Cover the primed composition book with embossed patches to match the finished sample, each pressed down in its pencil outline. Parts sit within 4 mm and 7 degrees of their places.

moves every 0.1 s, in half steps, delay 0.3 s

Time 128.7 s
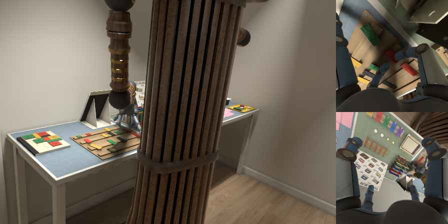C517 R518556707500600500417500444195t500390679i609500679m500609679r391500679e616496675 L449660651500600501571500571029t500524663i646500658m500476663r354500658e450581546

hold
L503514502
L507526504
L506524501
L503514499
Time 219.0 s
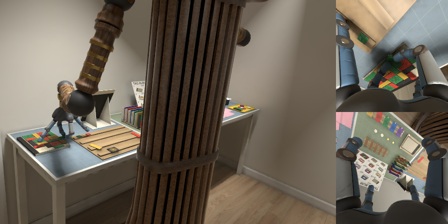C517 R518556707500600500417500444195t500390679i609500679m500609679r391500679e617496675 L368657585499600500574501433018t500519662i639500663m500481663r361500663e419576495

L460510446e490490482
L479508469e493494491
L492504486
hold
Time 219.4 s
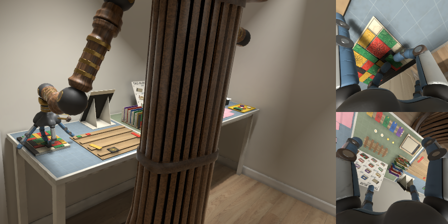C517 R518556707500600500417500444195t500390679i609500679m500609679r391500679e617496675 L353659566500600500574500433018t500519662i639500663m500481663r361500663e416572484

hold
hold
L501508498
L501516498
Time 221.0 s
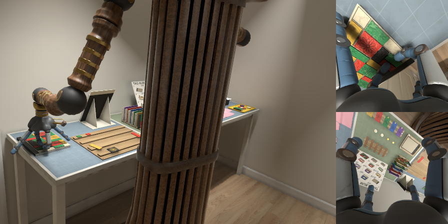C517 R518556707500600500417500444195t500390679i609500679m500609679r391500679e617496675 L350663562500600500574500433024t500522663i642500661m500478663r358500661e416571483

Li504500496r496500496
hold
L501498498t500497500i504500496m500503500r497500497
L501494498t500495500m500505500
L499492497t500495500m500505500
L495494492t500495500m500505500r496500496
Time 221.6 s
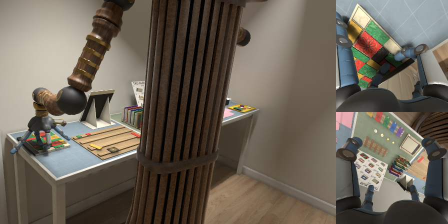C517 R518556707500600500417500444195t500390679i609500679m500609679r391500679e617496675 L350663562500600500574501433025t500522663i642500661m500478663r357500661e416571483

L491500488t500495500i504500496m500505500
L495506490t500495500m500505500
L498510496t500499499i503500497m500502499r496500497
L499510497t500498500i505500496m500502500r495500496
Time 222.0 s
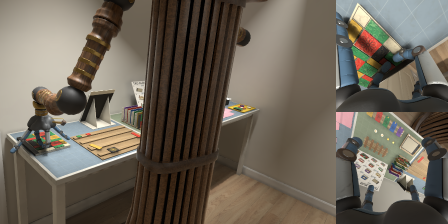C517 R518556707500600500417500444195t500390679i609500679m500609679r391500679e617496675 L350662562500600500574501433013t500516663i642500661m500483663r358500662e416571483

L501510498t500499500i504500496m500501499r497500497
Li503500497
hold
Lr499500499
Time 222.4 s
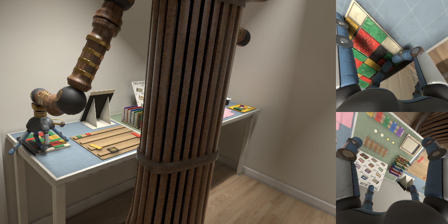C517 R518556707500600500417500444195t500390679i609500679m500609679r391500679e617496675 L349664561500600500574501433006t500512662i642500661m500487662r355500659e416571483

Li504500497
hold
hold
L508492510t500502501m500499501r496500496
L521478524t500507501i502500498m500494501r495500496
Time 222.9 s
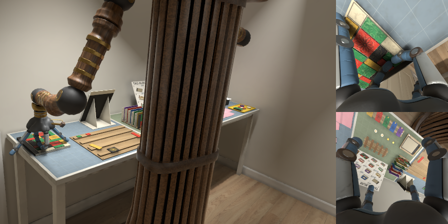C517 R518556707500600500417500444195t500390679i609500679m500609679r391500679e616496675 L349664561499600500574501433003t500511661i640500663m500488661r359500662e416571483

L539470551501498498500t500511501i502500498m500490501
L557470576t500511501i502500498m500489501e506516536
L570476593500498500500r495500496e508520549
L573484595500498500500t500503500i501500499e515522560
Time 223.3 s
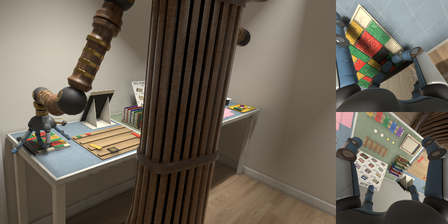C517 R518556707500600500417500444195t500390679i609500679m500609679r391500679e617496675 L351662564499600500574501433007t500513662i644500660m500487662r360500662e416572484

L574490598500496500500r498500498e523524570
L572492597e527524575
L572494597501498498500e533524581
L573498595501496498500e542522586
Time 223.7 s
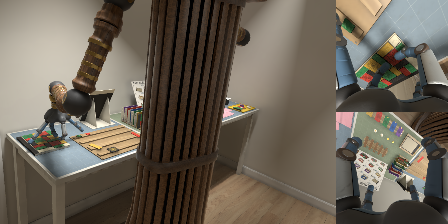C517 R518556707500600500417500444195t500390679i609500679m500609679r391500679e617496675 L365657583500600501575500434028t500524663i646500658m500476663r355500658e419576494

L572504594e551518589
L565506586
L551510563
L530514539
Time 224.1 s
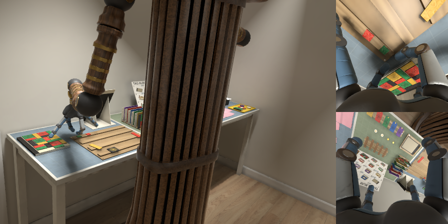C517 R518556707500600500417500444195t500390679i609500679m500609679r391500679e617496675 L381656605501600501577500436029t500524663i646500657m500476663r354500657e426581511

L513510517
hold
hold
hold
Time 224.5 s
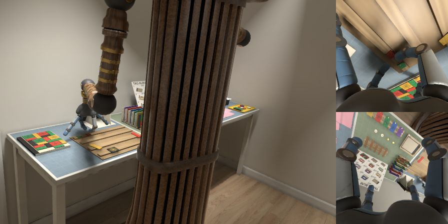C517 R518557707500600500417500444195t500390679i609500679m500609679r391500679e617496675 L393658620501600501577500437029t500524663i646500657m500476663r354500657e437583526

L499512497
L501526498
L501524498
L500514496
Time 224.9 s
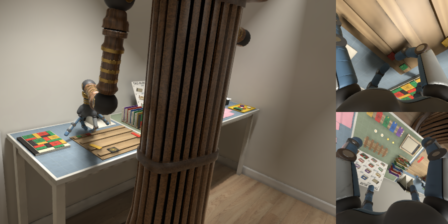C517 R518556707500600500417500444195t500390679i609500679m500609679r391500679e616496675 L393659621501600501577500437029t500524663i646500657m500476663r354500657e437583526

L499506497
hold
hold
Lt500497500m500503500
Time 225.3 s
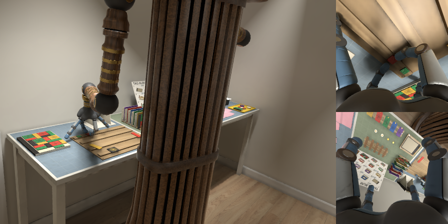C517 R518557707500600500417500444195t500390679i609500679m500609679r391500679e617496675 L393664621501600501577500437029t500524663i646500657m500476663r354500657e438583527

Lt500491500m500509500
Lt500499499i499500501m500502499r501500501
Lt500499499i497500503m500503498r503500503
Lt500499500i501500500m500501499r500500499
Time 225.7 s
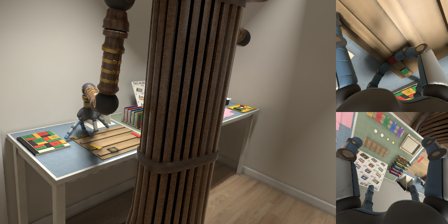C517 R518556707500600500417500444195t500390679i609500679m500609679r391500679e617496675 L393664621501600501577500437026t500523663i646500657m500477663r354500657e438583527

Lt500497500i498500502m500503500r501500501
Lr501500501
Lr501500500
Li498500501
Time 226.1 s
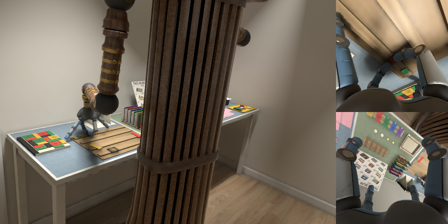C517 R518556707500600500417500444195t500390679i609500679m500609679r391500679e617496675 L393664621501600501577500437019t500519663i645500658m500481662r356500659e438583527

Lm500502498
Lr502500502
Li498500502
hold
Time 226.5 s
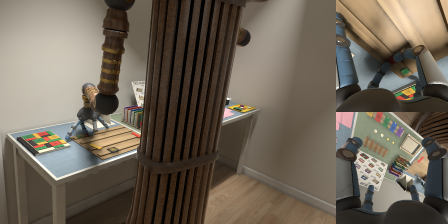C517 R518556707500600500417500444195t500390679i609500679m500609679r391500679e617496675 L393664621501600501577500437018t500519663i642500661m500481663r358500661e438583527

L499496495
L495484485
L487472471
L474470442
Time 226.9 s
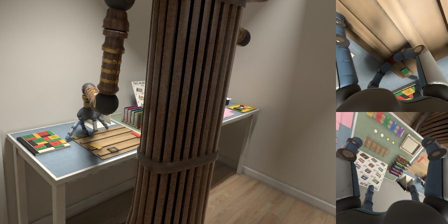C517 R518556707500600500417500444195t500390679i609500679m500609679r391500679e617496675 L393664621501600501577500437018t500519663i641500662m500481663r360500663e438583527

L463474415500502500500
L453482395500506500500
L451492387499506497500
L453502388499504497500
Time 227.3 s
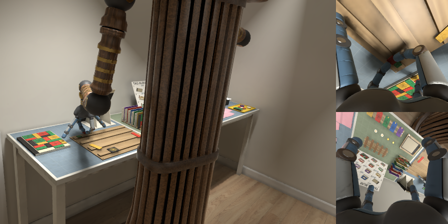C517 R518557707500600500417500444195t500390679i609500679m500609679r391500679e617496675 L389658612500600501577501436018t500519663i640500663m500481663r360500663e431582518

L455508396498504499500e471470417
L466512421e478476440
L478516447
L489512472
